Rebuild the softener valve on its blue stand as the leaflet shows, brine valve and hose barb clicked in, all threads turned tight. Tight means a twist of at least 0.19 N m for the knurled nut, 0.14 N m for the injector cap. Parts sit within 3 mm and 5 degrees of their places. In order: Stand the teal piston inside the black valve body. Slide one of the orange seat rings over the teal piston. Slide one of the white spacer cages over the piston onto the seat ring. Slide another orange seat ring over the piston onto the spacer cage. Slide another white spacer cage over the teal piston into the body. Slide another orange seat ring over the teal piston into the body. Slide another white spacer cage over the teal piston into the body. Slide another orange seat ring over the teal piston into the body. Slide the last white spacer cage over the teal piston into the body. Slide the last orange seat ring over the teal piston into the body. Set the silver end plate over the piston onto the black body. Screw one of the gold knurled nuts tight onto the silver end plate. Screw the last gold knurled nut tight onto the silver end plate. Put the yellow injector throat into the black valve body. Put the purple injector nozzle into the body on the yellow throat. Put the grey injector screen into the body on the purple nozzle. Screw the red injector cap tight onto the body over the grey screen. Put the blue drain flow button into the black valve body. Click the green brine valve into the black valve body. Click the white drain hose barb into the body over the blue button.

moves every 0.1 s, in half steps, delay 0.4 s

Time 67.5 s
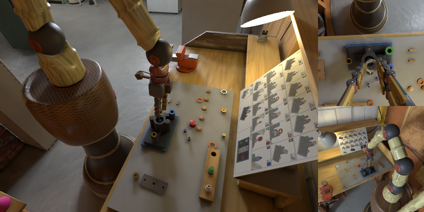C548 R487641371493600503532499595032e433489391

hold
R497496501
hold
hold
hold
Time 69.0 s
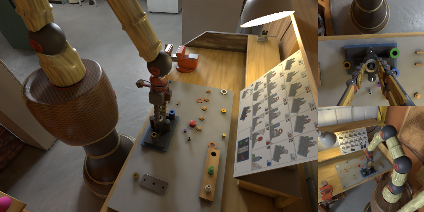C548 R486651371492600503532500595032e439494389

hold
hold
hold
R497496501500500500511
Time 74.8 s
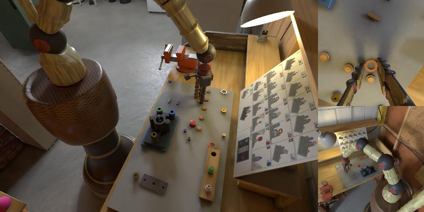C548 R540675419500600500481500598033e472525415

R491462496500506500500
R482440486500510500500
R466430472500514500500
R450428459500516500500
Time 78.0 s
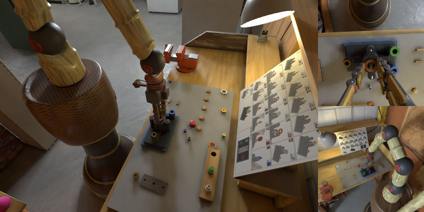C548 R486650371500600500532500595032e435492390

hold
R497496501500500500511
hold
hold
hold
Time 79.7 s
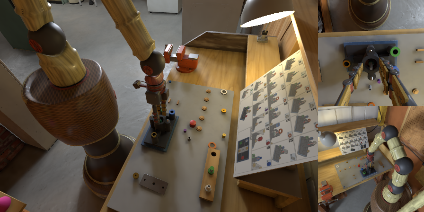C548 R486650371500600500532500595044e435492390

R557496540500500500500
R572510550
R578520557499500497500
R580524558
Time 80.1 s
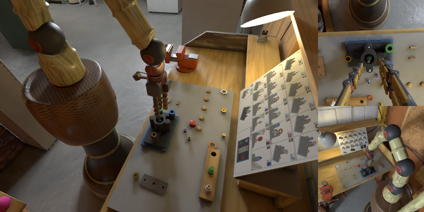C548 R489641373500600500532500595044e431488393

R578526557
R578528557502500496500
R580530556
R580530556500500496500
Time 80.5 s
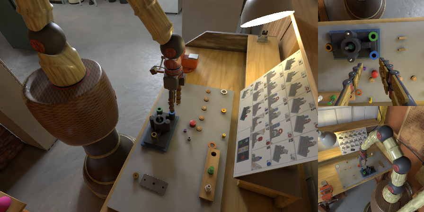C548 R503644382500600499532501595044e440492397

R580530556
R578530557
R580530558
R578530557500500496500
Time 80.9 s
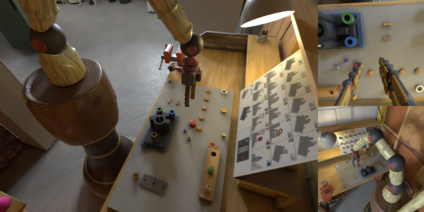C548 R523651396501600499532501595044e453501403

R580526556501500494500
R580526556
R582524557
R580522556
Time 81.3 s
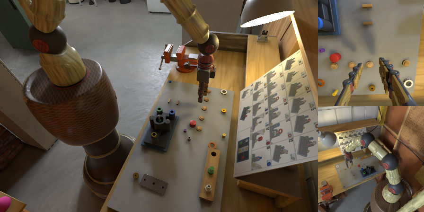C548 R538658407501600499532501595044e465513409

R579516555500500496500
R572512550
R554504541
R538500527
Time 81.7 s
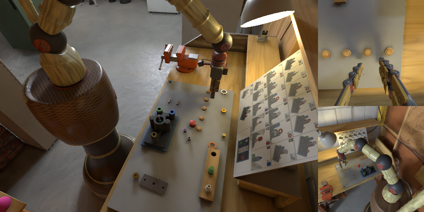C548 R559665421503600498533501595044e475526416

R520496515
hold
hold
hold
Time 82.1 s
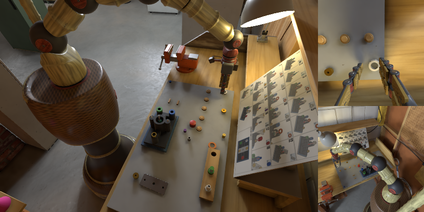C548 R573668431504600498533501595044e482540422

R499510497
R499522497
R499524497
R498516499
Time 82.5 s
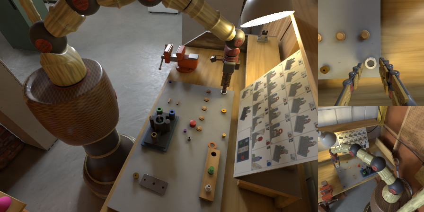C548 R575668433504600498533500595044e483542423

R497506501
R496500500
hold
hold
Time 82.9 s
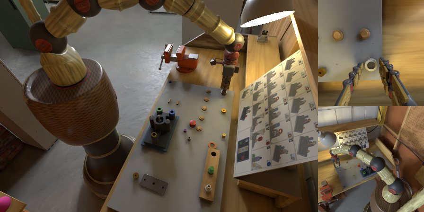C548 R575673432504600498533500595044e484545423

R497496501501500498482
hold
hold
hold
hold
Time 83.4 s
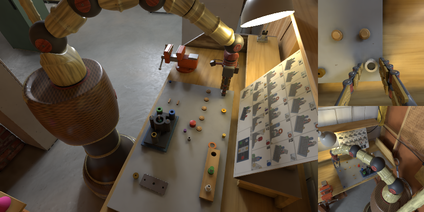C548 R575673432505600498533500595044e485546423

hold
hold
hold
R497496501500500500490
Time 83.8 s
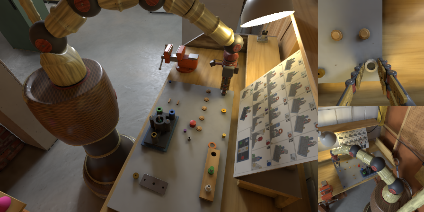C548 R575673432505600499533500595036e484546423

hold
hold
hold
hold
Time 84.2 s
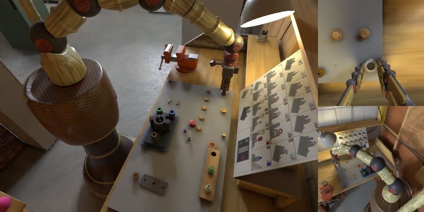C548 R575673432505600499533500595033e484546423

hold
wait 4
R490486493
R478474486
R455460472
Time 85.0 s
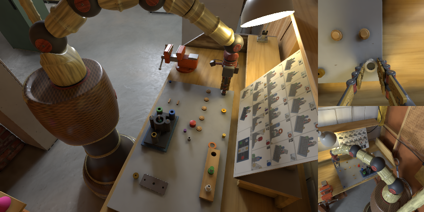C548 R575673432505600499533500595032e484546423

R435454459499500502500
R424450450500500504500
R417450445
R415452444500500504500
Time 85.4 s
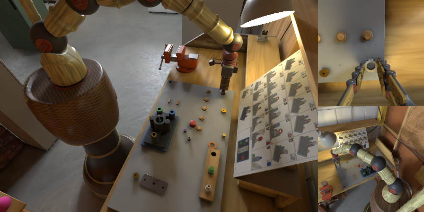C548 R572670430505600499533499595032e483542422

R413454443499500506500
R413456443
R413456443500500504500
R411458443500500504500
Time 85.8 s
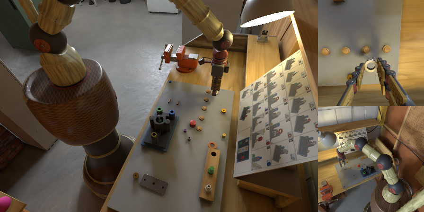C548 R558662420505600499532499595032e474525416

R410460442
R410462440500500504500
R410464440499500506500
R410468442499500506500
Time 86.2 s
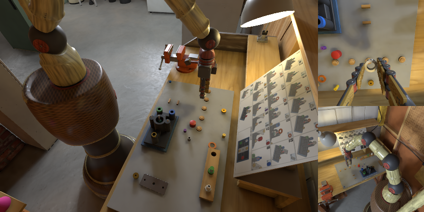C548 R540653408503600500532499595032e463510409

R408472441500500504500
R407476438500500504500
R409478439500500504500
R412486441500500504500
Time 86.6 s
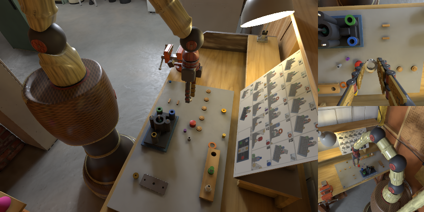C548 R521645394501600500532499595032e450498403

R417496445
R434506456498500504500
R453510471498500504500
R476508485
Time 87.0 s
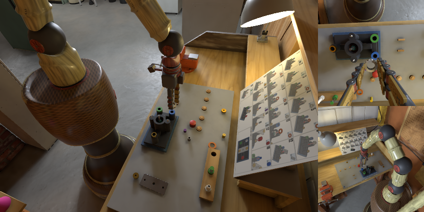C548 R499640379499600501532499595032e437490396

hold
hold
hold
R492516503
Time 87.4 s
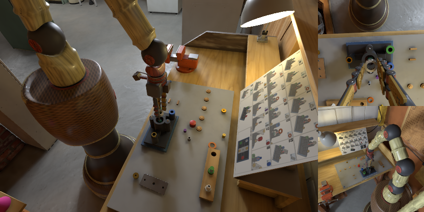C548 R486642371497600502532499595032e431488392

R490536502
R493538501
R500526500
R502518501
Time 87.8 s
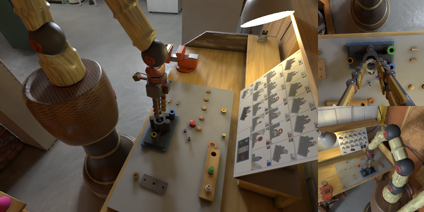C548 R486642371497600501532500595032e431488392

R502512501499500497500
R500504500496500489500
R495498502494500484500
R495494502497500488500
